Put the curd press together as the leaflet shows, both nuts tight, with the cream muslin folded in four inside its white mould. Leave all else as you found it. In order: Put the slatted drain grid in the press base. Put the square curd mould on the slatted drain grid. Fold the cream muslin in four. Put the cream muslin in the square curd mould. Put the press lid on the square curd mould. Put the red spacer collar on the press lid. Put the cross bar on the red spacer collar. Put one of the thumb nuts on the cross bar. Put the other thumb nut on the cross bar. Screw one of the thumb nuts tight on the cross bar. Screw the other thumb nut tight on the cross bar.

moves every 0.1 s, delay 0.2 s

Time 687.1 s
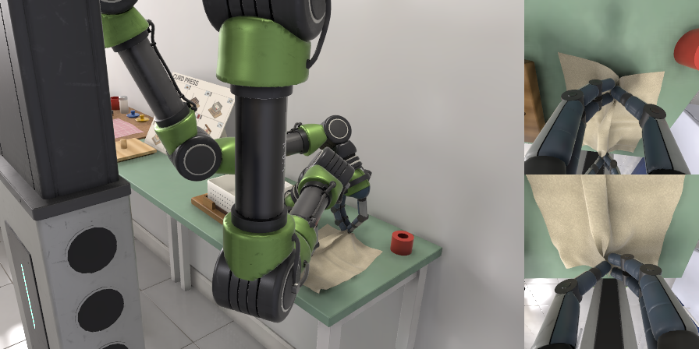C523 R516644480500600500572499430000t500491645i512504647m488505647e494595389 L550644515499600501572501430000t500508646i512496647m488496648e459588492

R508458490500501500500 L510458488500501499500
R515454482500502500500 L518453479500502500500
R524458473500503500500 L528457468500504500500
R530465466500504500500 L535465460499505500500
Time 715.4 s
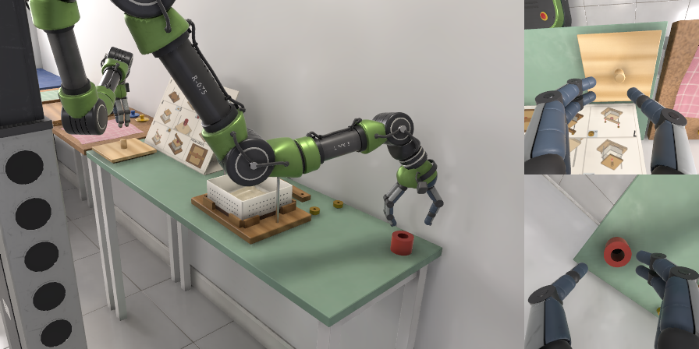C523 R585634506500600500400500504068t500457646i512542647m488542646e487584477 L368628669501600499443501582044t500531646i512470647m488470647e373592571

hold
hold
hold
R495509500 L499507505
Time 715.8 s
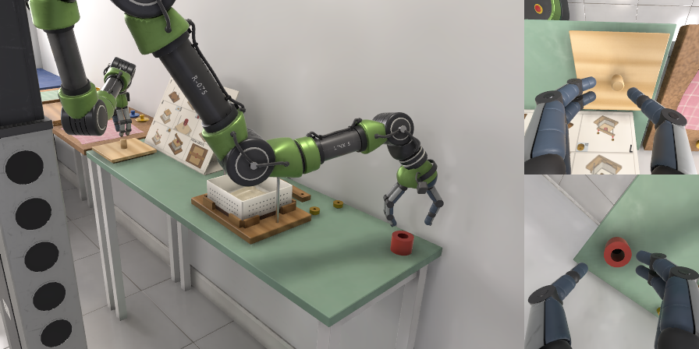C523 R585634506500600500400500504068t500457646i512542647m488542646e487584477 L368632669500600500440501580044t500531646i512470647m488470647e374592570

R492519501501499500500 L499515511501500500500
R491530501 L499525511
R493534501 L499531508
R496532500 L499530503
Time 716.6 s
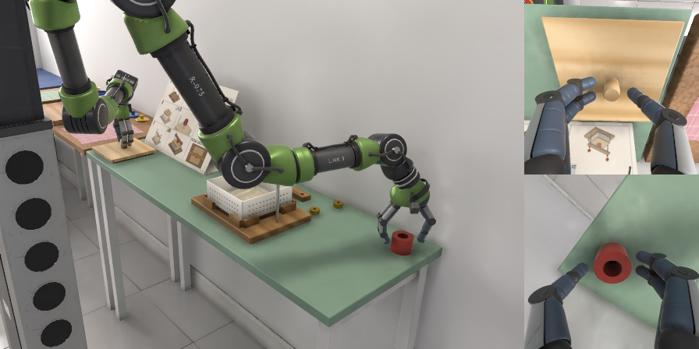C523 R583648506500600500400500504068t500457646i512542647m488542646e484585476 L368645673500600500440500580044t500531646i512470647m488470647e374591572

hold
hold
Rt500508500i500492500m500491500 Lt500491500i500509500m500509500
Rt500512500i500488500m500488500 Lt500488500i500513500m500512500
Rt500512500i500488500m500488500 Lt500488500i500513500m500512500
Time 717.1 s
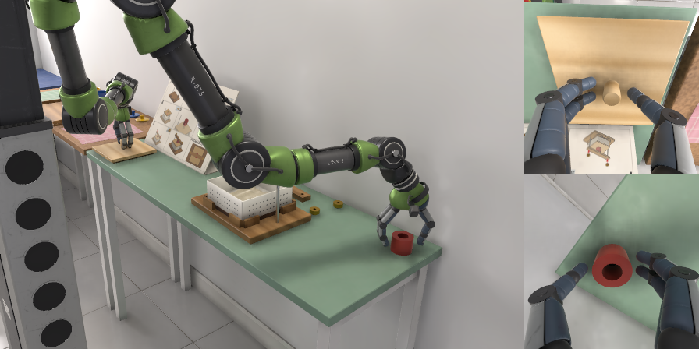C523 R583648506500600500400500504061t500461646i512539647m488538646e484585476 L368645673500600500440500580036t500527646i512474647m488474647e374591572

Rt500503500i500497500m500497500 Lt500488500i500512500m500513500
Rt500514496i500490498m500490498 Lt500492497i500506498m500506498
Rt500524491i500482495m500482495 Lt500484492i500511494m500511494
Rt500529488i500477493m500477493 L500500499t500476487i500517491m500518491
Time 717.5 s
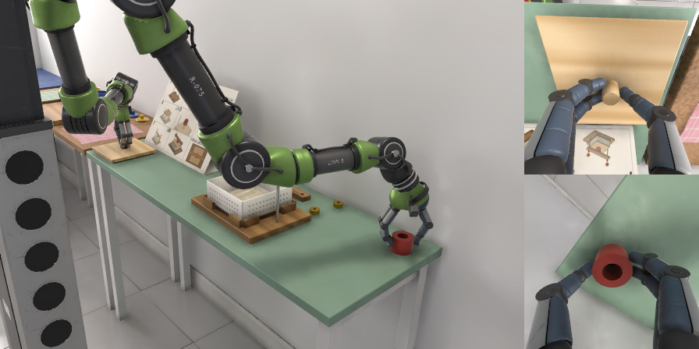C523 R583648506500600500400500504046t500469645i512531646m488531646e484585476 L368645673500600500440500580016t500518646i512485647m488484647e373591572

Rt500525491m500477494 Lt500475486i500519491m500520490
R500492499i500477494m500476494 Lt500475486i500520491m500522490
R500479499t500523493 Lt500474485i500522490m500524489
R500467499i500478494m500477494 Lt500474486
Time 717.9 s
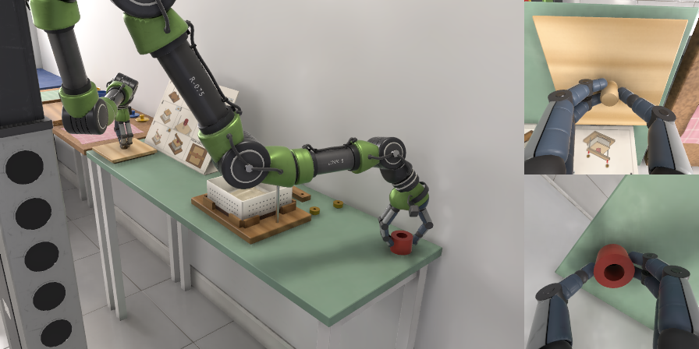C523 R583648506500600500400500504042t500472644i512531646m488531646e484585476 L368646673500600500440500580013t500515644i512486645m488484645e373592572

R499460499t500523493m500478494
R499464499t500523493i500480495 L499491500500501500500
R499476499t500522494m500480495 L499477500500502500500
Rt500521494i500481495 L499459500500505500500
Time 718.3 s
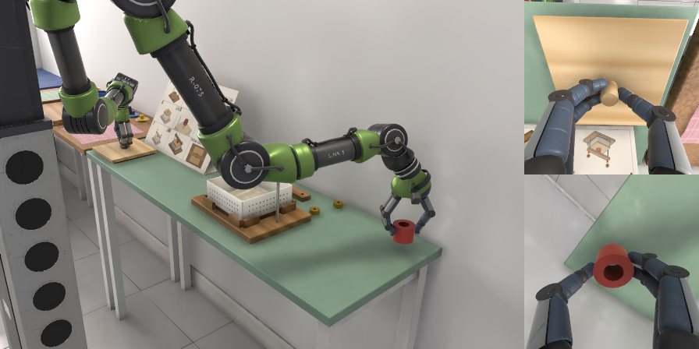C523 R583636506500600500400500504042t500471644i512530646m488530646e484585476 L368645673500600500441500580013t500515644i512486645m488484646e373591572

L500442499500509500500
Ri500482495m500481495 L501430498500512500500
Rt500521494m500482495 L501424498500514501500
L503423495499515500500
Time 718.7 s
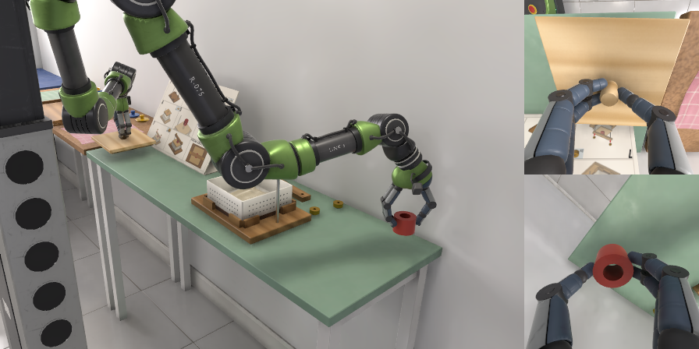C523 R583634506500600500400500504042t500470644i512530646m488530646e484585476 L368631673500600500447500585013t500515644i512486645m488484646e373591573

L507424491499516500500
L516429483499517500500
L525436474499518500500
L536448464499519500500
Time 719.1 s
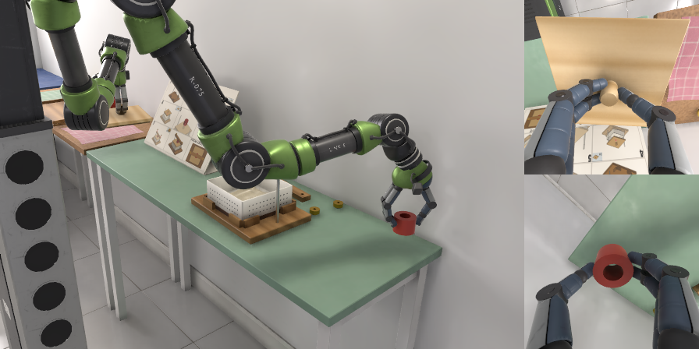C523 R583634506500600500400500504042t500470644i512530646m488530646e484585476 L370607671500600500462500592013t500515644i512486645m488484646e373590577

L543461456499519500500
L549475450499518500500
L551486447499516500500
L553494446499515500500
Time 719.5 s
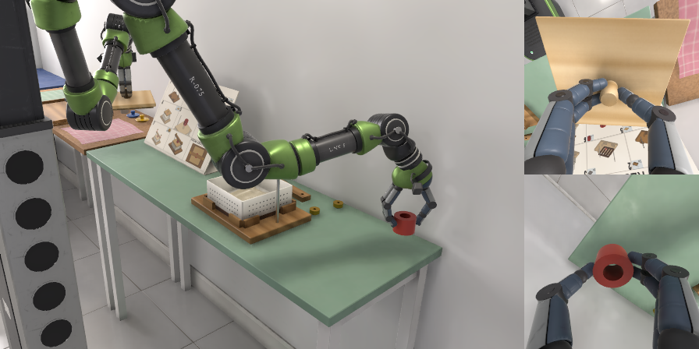C523 R583634506500600500400500504042t500470644i512530646m488530646e484585476 L382593659499600500481500598013t500515644i512486645m488484646e376591574

L553497445499515500500
Rt500520494i500483495 L554499445499515500500
L553499445499514500500
L554499445498514500500
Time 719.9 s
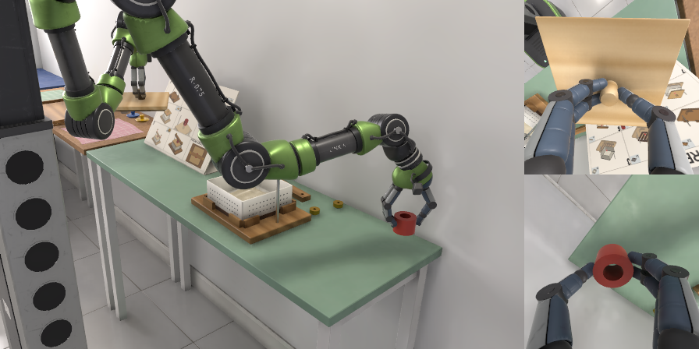C523 R583634506500600500400500504042t500470644i512530646m488530646e484585476 L399592642498600500497500600013t500515644i512486645m488484646e379593564

L553499445498514500500
L553500445499515499500
L553500445499515499500
L553500445499514499500
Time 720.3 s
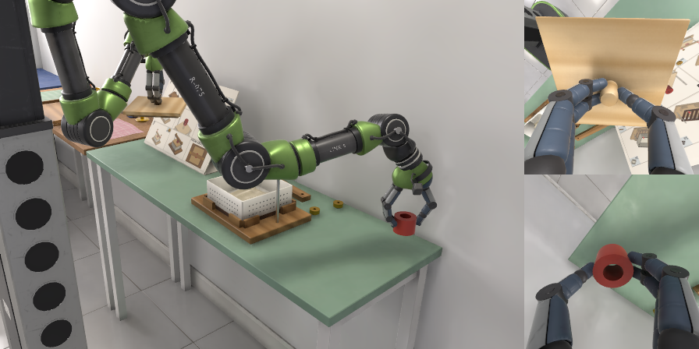C523 R583634506500600500400500504042t500470644i512530646m488530646e484585476 L416592625497600499513501599013t500515644i512486645m488484646e379594556

L553499446499514500500
L553499446499514500500
L554499445499515500500
L554499445499514500500
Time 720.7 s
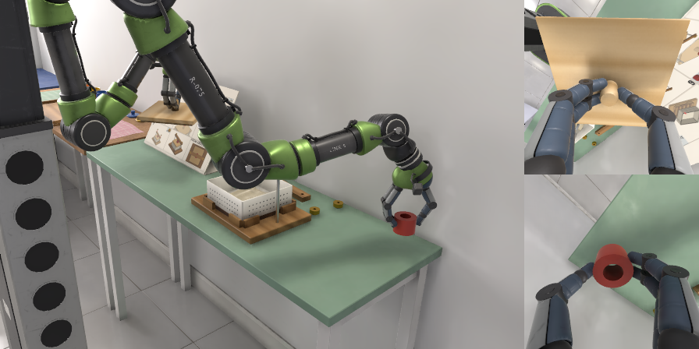C523 R583634506500600500400500504042t500470644i512530646m488530646e484585476 L433592609497600499528501596013t500515644i512486645m488484646e380595552

L554500445499514500500
L553500445499514500500
L553500445499515500500
L553499445499515500500
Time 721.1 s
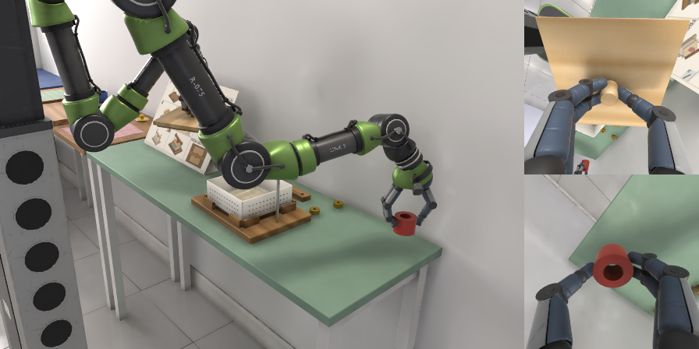C523 R583634506500600500400500504042t500470644i512530646m488530646e484585476 L450592592496600500543502590013t500515644i512486645m488484646e386594551

L553499445499514500500
L553500446499514499500
L553503446499515500500
L551512448499516500500
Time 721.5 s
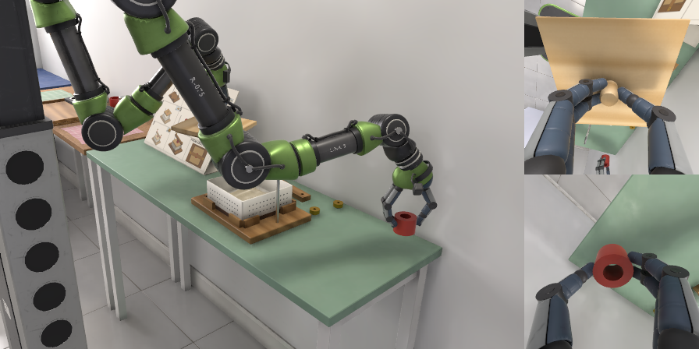C523 R583635506500600500400500504042t500470644i512530646m488530646e484585476 L469593573496600500558503581013t500515644i512486645m488484646e395592549

L548524450499518500500
L540538457499518500500
L531552467499518500500
L520558478499516500500t500475487m500525488
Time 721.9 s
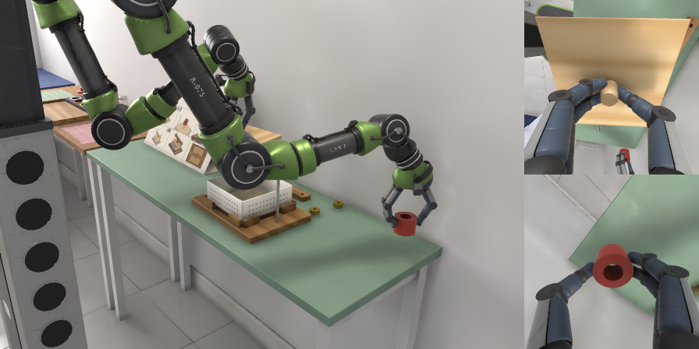C523 R583635506500600501400500504042t500470644i512530646m488530646e484585476 L484601558495600501572504569013t500515643i512486645m488484646e402591546

L510555487499513499500
L504542494499508499500
L500525498
L499511499
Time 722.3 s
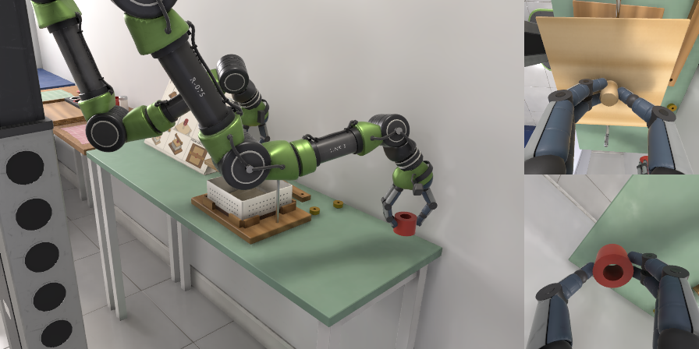C523 R583635506500600501400500504042t500470644i512530646m488530646e484585476 L488616554494600501581504559013t500515644i512486645m488484646e397592545

hold
hold
hold
hold
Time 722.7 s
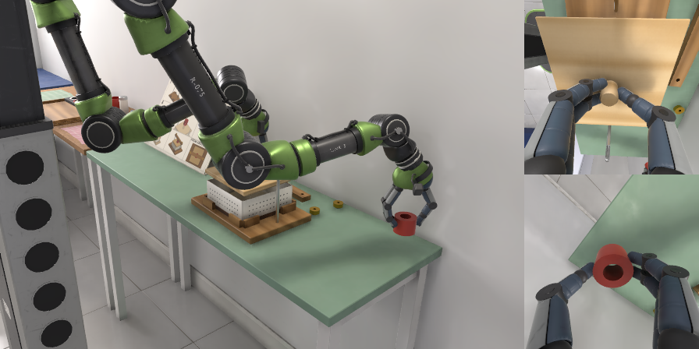C523 R583635506500600501400500504042t500470644i512530646m488530646e484585476 L488619554495600500581504558013t500515644i512486645m488484646e396592545

hold
R498497501
L498498501
hold
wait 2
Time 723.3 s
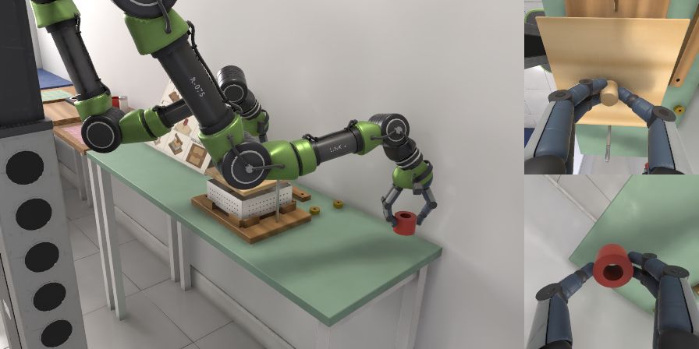C523 R583634506500600501400500504042t500470644i512530646m488530646e484585477 L488619554495600500581504558013t500515644i512486645m488484646e396592545

hold
L500501500499501502500
L501504501499502503500
Rt500519495i500482495m500481494 L501506501499502503500
L500507501
L501505500
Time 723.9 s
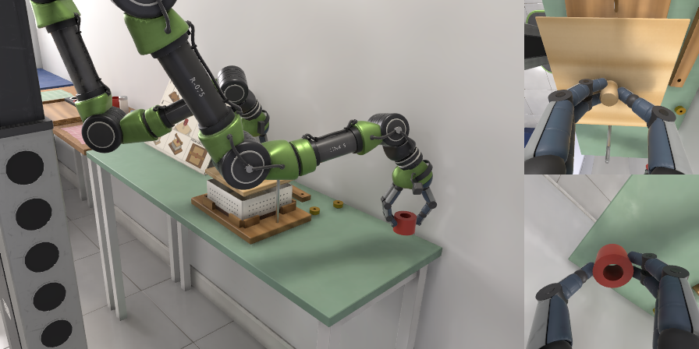C523 R583634506500600501400500504042t500470644i512530646m488530646e484585477 L489620554492600500582507557013t500515644i512486645m488484646e397592545

L502503499
L503501499
L503500499
L502501499499500498500
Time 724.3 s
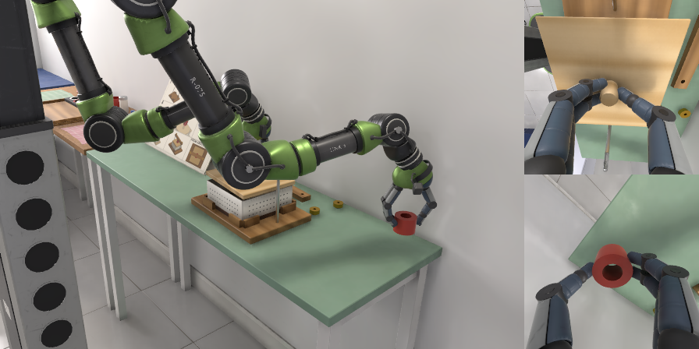C523 R583634506500600501400500504042t500470645i512529646m488529646e484585477 L489622554491600500582507556013t500515643i512485645m488484646e397592545

L500503499499500496500
L498504499499500495500
L497504499
L497502499
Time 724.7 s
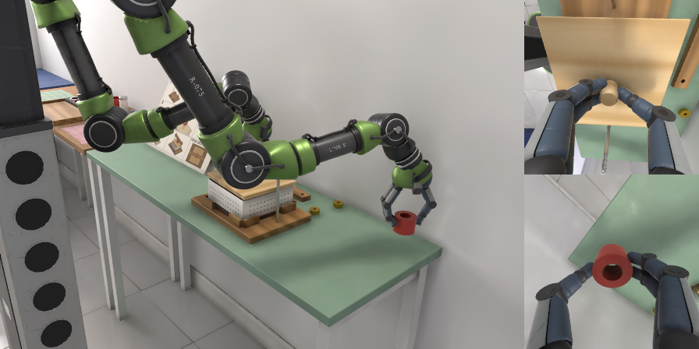C523 R583634506500600501400500504042t500470645i512529646m488529646e484585477 L490623554493600499582506556013t500515643i512485645m488484646e396592545

hold
hold
hold
R496486500500499500500 L499500498t500487495i500512495m500513495
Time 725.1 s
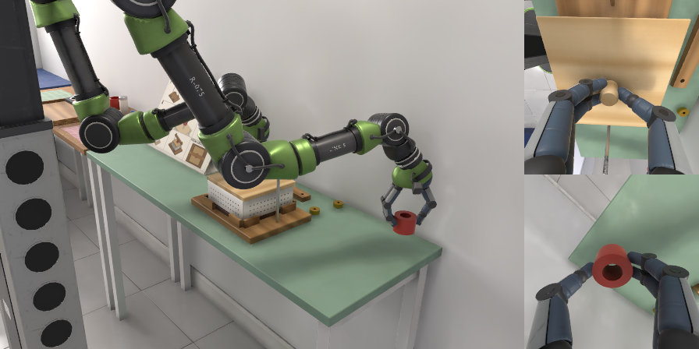C523 R583634506500600500400500504042t500470645i512529646m488529646e484585477 L489624554496600499583504556013t500515644i512486645m488484645e394593545

R492473503500498500500 L499499498t500501500i500501500m500501500
R479461510500497500500 Lt500501500i500499500m500499500
R466458517500496500500 Lt500502500i500497500m500497500
R452462524500495500500 L499498498t500503500i500497500m500496500
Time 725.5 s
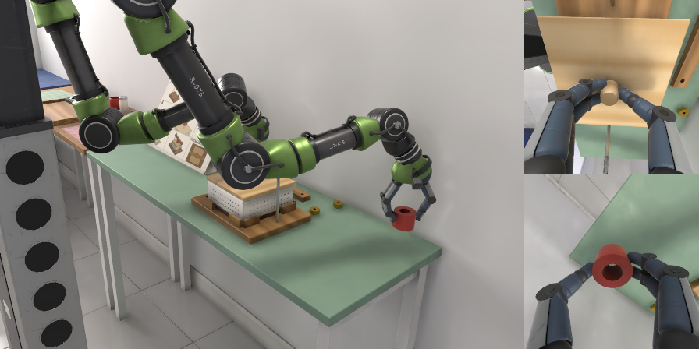C523 R580626508500600500400500501042t500470645i512529646m488529646e483585477 L489624554496600499583504556017t500517644i512483646m488483646e394593545

R443469528500495500500 L499498499t500508500i500492500m500492500
R437475531500495500500 Lt500514501i500486500m500489501
R435479532500496501500 L498497501t500511501i500488500m500490500
R435481533500496501500 L498490501i500493500
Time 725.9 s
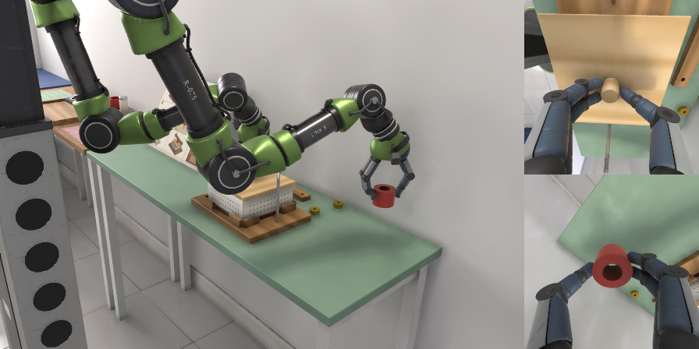C523 R565617515501600501400501497042t500470645i512529646m488529646e474589477 L489624554496600499583504556032t500525644i512476646m488476646e394593545

R435483532500496501500 L500481504i500498500m500497500
R434484533500495501500 L507479518500500499500
R434485532500495501500 L514483535
R434487533500495501500 L521492551500499499500t500501500
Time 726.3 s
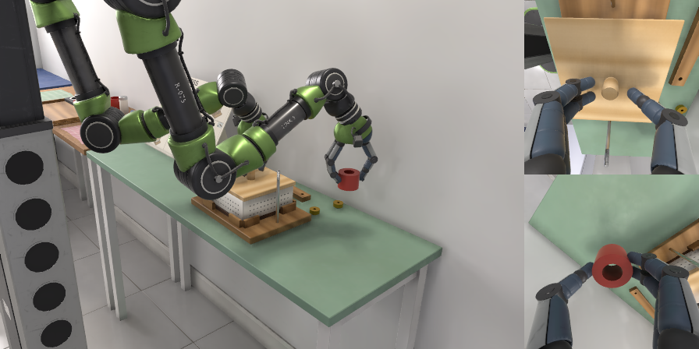C523 R545612526501600501400501492042t500470645i512529646m488529646e464592477 L490619555496600499583504556045t500531645i512469646m488470646e396592545

R434489533500495501500 L524499560501499499500
R434492534500495501500 L527507566501499498500
R434494534500495501500 L527513566m500508499
R434496534500495500500 L526517564501500497500m500502500
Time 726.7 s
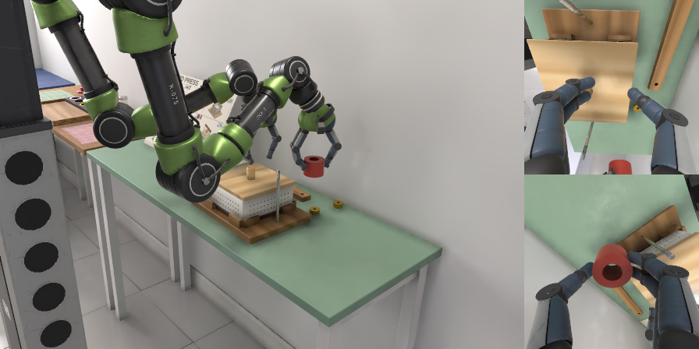C523 R524608536500600500401500487042t500470645i512529646m488529646e457593476 L497618572497600499582504557047t500532645i512469646m488467647e404590550

R433497532500496500500 L524522561
R433498532500496500500 L522530556
R435500531500496501500 L520537550501499498500
R447506526500496501500 L515540537501499498500
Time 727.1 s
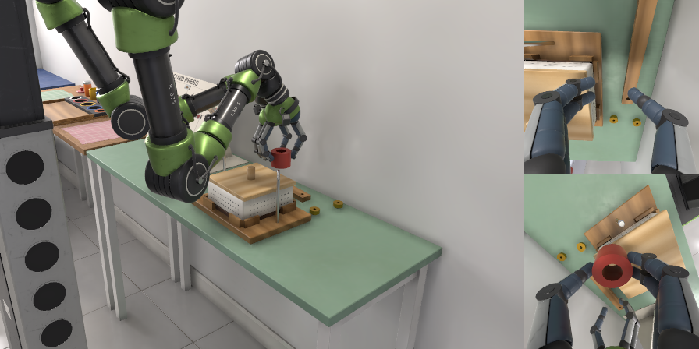C523 R503607547501600500402501482042t500470645i512529646m488529646e451594476 L505625592498600499582502557046t500532645i512469646m488469647e411586557

R461511519 L509538523
R477510511 L503527510501500498500
L501515503
hold
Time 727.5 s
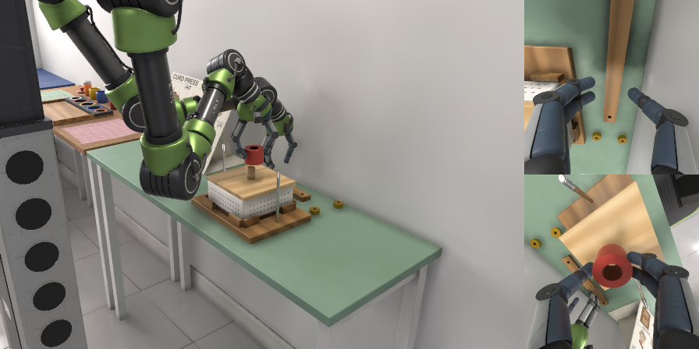C523 R489610554500600500402500479042t500470645i512529646m488529646e449594477 L509637602499600499582501558046t500532645i512469646m488469647e414584561

hold
L499500499
hold
hold
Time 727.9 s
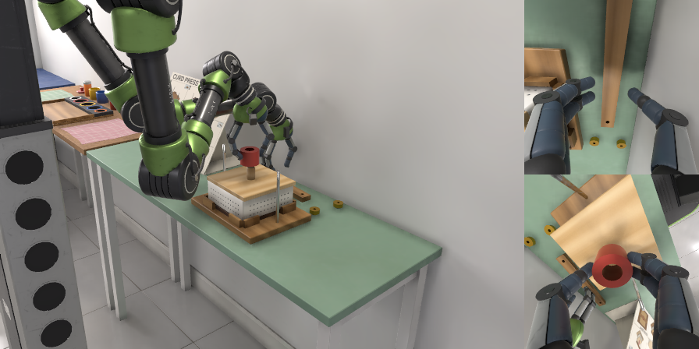C523 R488611554500600500402500478042t500470645i512529646m488529646e449594477 L510638602500600500582500557046t500532645i512469646m488469647e414584561

hold
R500500499 L500499498
hold
hold
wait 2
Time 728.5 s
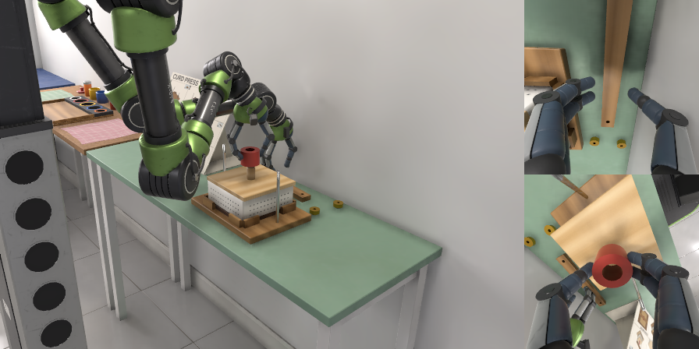C523 R488611554500600500402500478042t500470645i512529646m488529646e449594477 L510638602500600500582500557046t500532645i512469646m488469647e414584561

R500502499 L498508501
R501506499500500501500 L497517502
R501513499 L497527502
R501519499 L498531502
R500522499 L498529501501499500500
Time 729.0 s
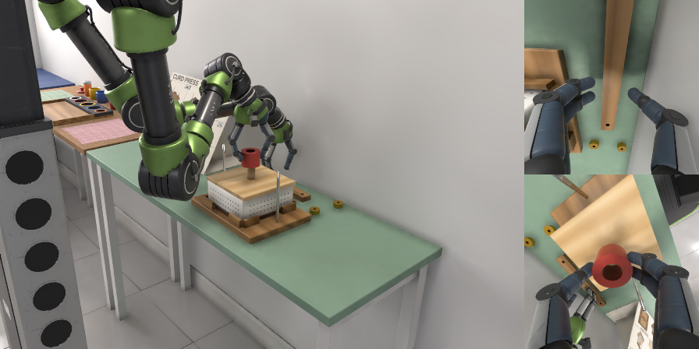C523 R489612554499600500402499478042t500470645i512529646m488529646e449594476 L509643602500600500582500557046t500532645i512469646m488469647e414584561

R500522499 L499523500
R499519499 L499514499
R499515499 L499506499500500500500
R499509499
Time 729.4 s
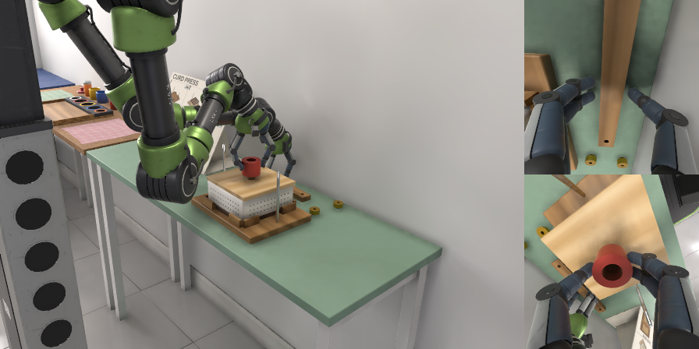C523 R489619554499600500402499478042t500470645i512529646m488529646e448594473 L509651603500600500581500558046t500532645i512469646m488469647e414584561

hold
hold
hold
Rt500510498i500492498m500491498 Lt500492500i500508500m500508500
R499499500t500499500i500500501m500499500 Lt500489500i500511500m500512500
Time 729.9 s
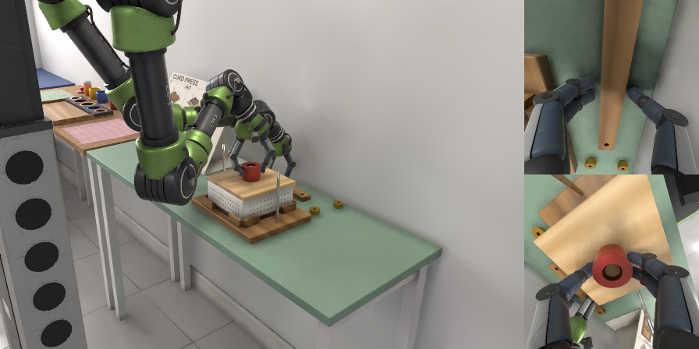C523 R489622554499600500402499478042t500470645i512529646m488529646e448595472 L509651603500600500581500558046t500532645i512469646m488469647e415584562

Rt500498500i500501500m500501500 Lt500495500i500504500m500504500
Rt500498500i500502500m500502500 Lt500494498i500504499m500505498
R499498499t500497500i500504500m500504500 Lt500481493i500514496m500515495
Rt500493500i500508500m500508500 Lt500471486i500524491m500524491
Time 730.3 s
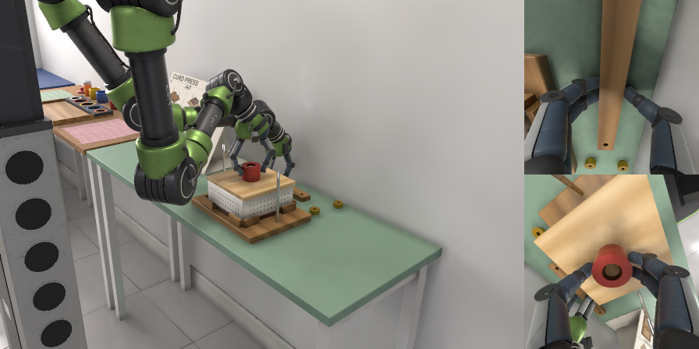C523 R489622554499600500402499478047t500467645i512531646m488531646e448595473 L509651603500600500581500558032t500525645i512476646m488476647e415584562

Lt500471486i500524491m500525491
R499497499 Li500525491
R500488499 Li500525490m500526490
R501477497 L499497500
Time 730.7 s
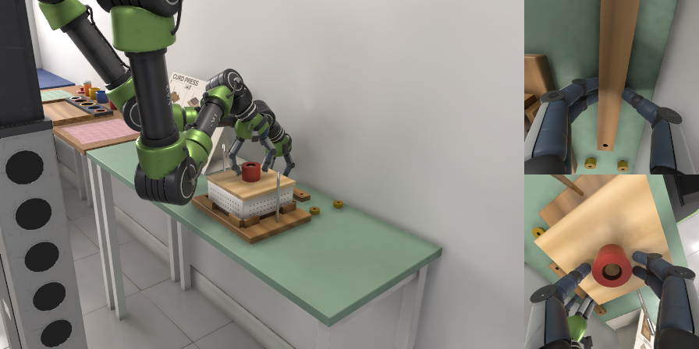C523 R489621554499600500402499478060t500461645i512538646m488538646e448595473 L509652603500600500581500558028t500521643i512477646m488477646e415584562

R506464488500503500500 L499486500
R512457474500507500500 L499472500
R520460458500509500500 L500462499
R526469445500510499500 L500459499
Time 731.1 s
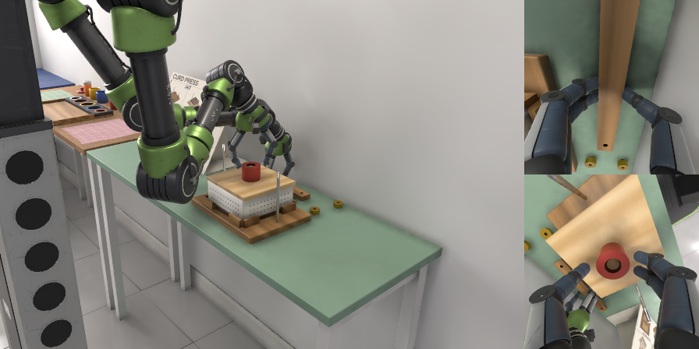C523 R491612551499600500402499481061t500460645i512539646m488539646e448594474 L509649603500600500581500558027t500521643i512477646m488477646e414584561

R530479436499510499500 L500469499
R532485433499511499500
R532489432499511500500
R533494432499511500500
